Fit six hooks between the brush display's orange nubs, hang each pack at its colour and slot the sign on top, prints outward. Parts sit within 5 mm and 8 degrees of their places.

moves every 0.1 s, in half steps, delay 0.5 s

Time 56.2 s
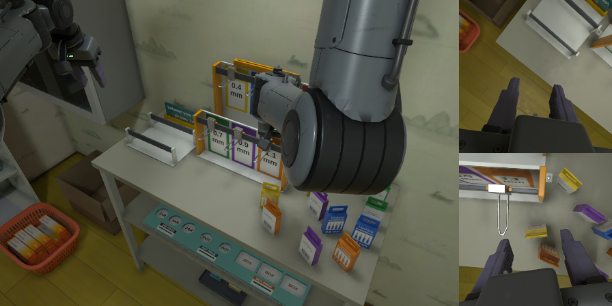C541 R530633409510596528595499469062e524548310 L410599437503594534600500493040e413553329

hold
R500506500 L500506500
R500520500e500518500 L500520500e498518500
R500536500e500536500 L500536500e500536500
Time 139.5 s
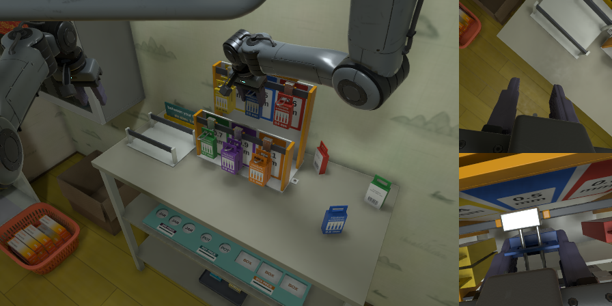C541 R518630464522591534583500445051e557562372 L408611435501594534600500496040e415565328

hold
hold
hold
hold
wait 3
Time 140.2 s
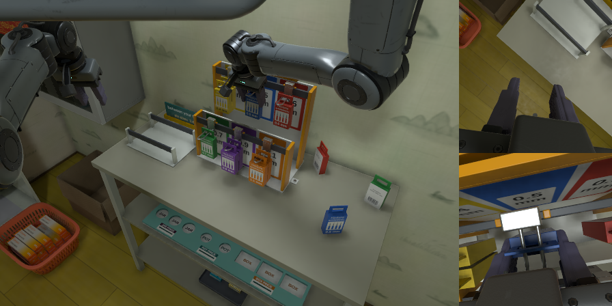C541 R518630464522591534583500445051e557562372 L408611435501594534600500496040e415565328

hold
R486488480
R475478459500498500497
R472480437498496500500
R479488420495494503500
R502508402490488506500
R532530388486482507497
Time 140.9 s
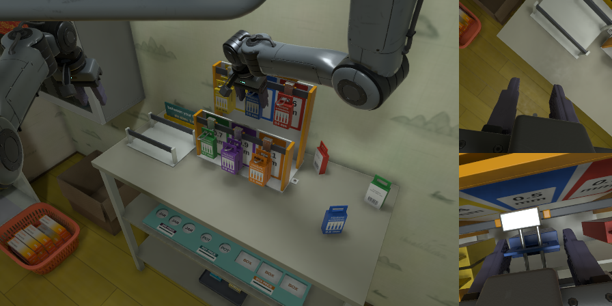C541 R517630463522591534583500445068e557562372 L408611435501594534600500496040e415565328

R557540388484476506500
R571542398482474508500
R579542406482472508500e486490375
R584544410482472508500e478488398
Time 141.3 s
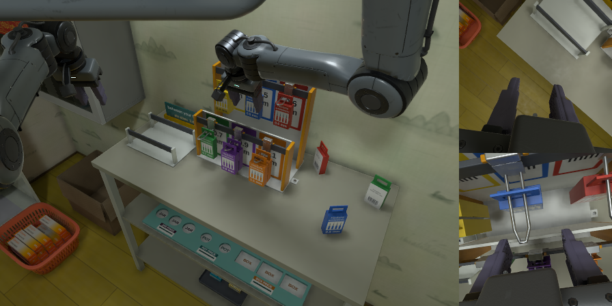C541 R512626448519593533586501448065e561562366 L408611435501594534600500496040e415565328

R592544412480472505500
R594546414481472503500
R593548418481472501500
R595548419483474502500
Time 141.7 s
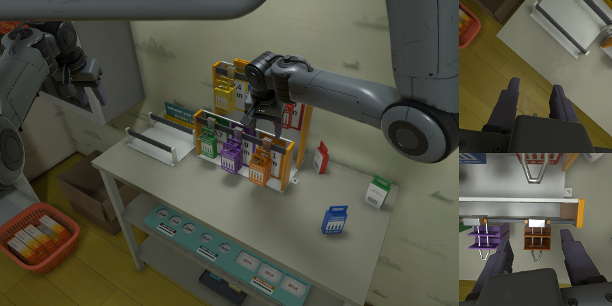C541 R525635424509597523594500465062e565562339 L408611435502594534600500496040e415565328

R590550420485478500500
R583550422490484500500
R567542440494490499500
R545528460
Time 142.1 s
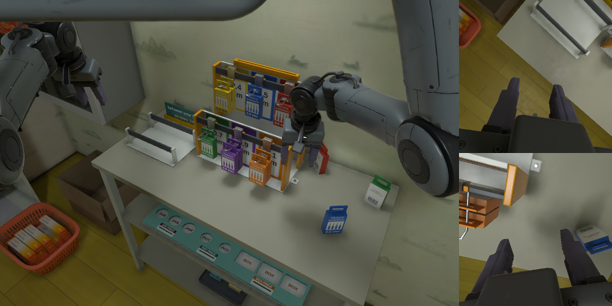C541 R545645404501600510599500487062e562559320 L408611435501594534600500496040e415565328

R521514481
R506504493
hold
hold
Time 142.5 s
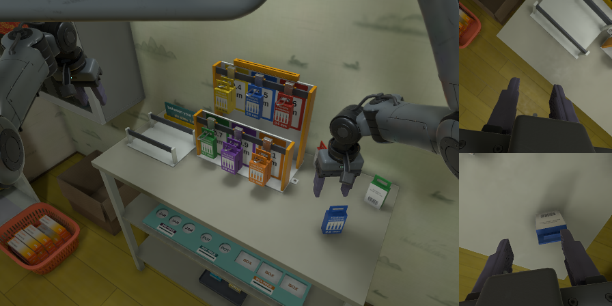C541 R565656387500600500600500502062e570554316 L408611435501594534600500496040e415565328

R500516500
R501536502
R500552502
R500558502500500500497
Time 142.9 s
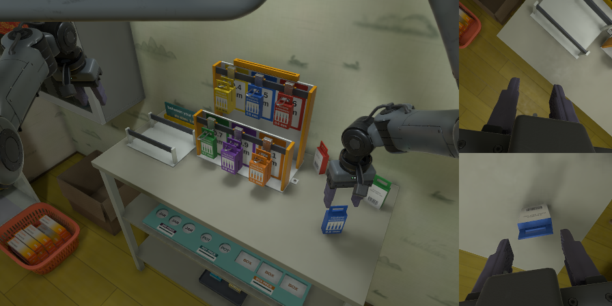C541 R569659383500600500600500503062e573551314 L408611435501594534600500496040e415565328

R500552500
R500540500
R500522500
R500506500502500500497
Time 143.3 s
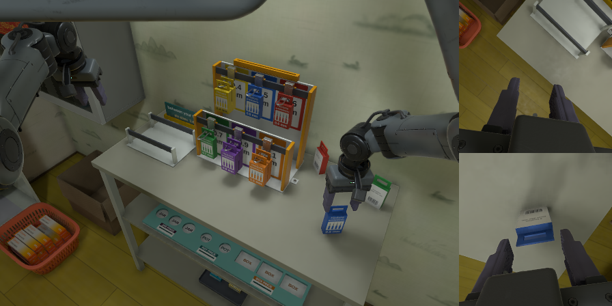C541 R569664383500600500600500503062e573552316 L408611435501594534600500496040e415565328

hold
R500498498500500500497
hold
R500500500500500500497
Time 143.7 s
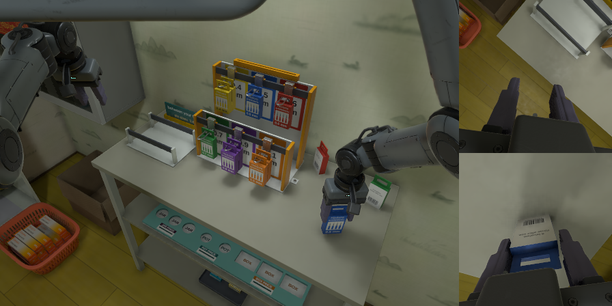C541 R569675383500600500600500503059e571556322 L408611435501594534600500496040e415565328

hold
hold
R495486503
R488466507500500498500
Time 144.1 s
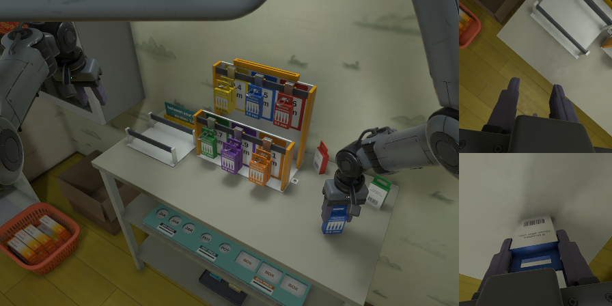C541 R569675383500600500600500503053e571556322 L408611435501594534600500496040e415565328

R468444519499502496500
R442428535500504494500
R424420549502508492500
R421416552501516494500
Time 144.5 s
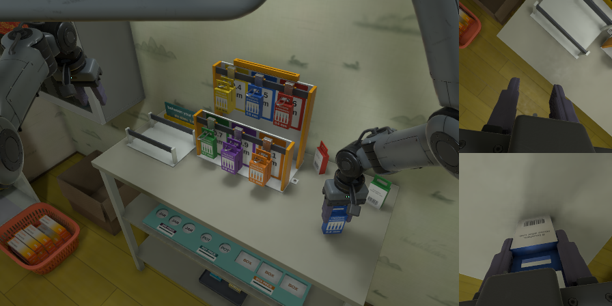C541 R569674383500600500600500503051e571556322 L408611435501594534600500496040e415565328

R420416556501522496500
R420416563501526496500
R423418567502528499500
R426420572502530499500
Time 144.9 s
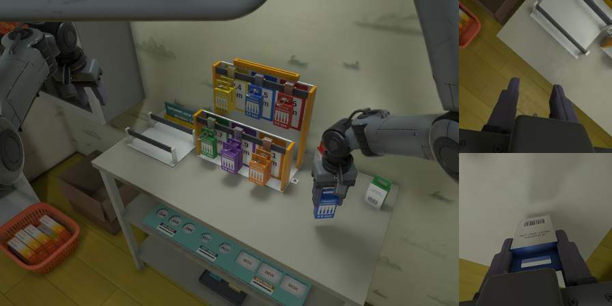C541 R560661389504600501600496500051e569555318 L408611435501594534600500496040e415565328

R429426577502532500500
R429432585501530502500
R431446594501528502500
R431464602501528504500
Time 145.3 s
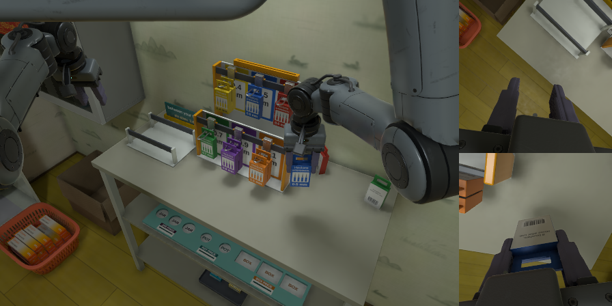C541 R542642402507600501598493483051e556560318 L408611435501594534600500496040e415565328

R434490605500524506500
R438514606500518506500
R451526589500512506500
R465524565500504506500
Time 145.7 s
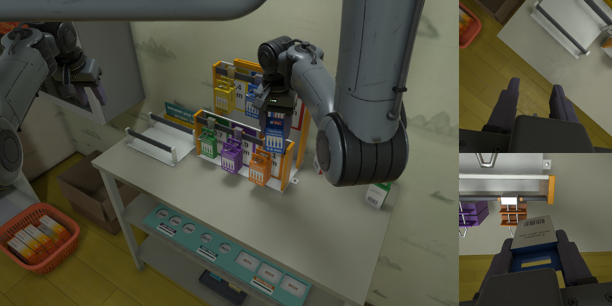C541 R526626420506600501592494460051e540567330 L408611435501594534600500496040e415565328

R479518536
R493508513
hold
hold
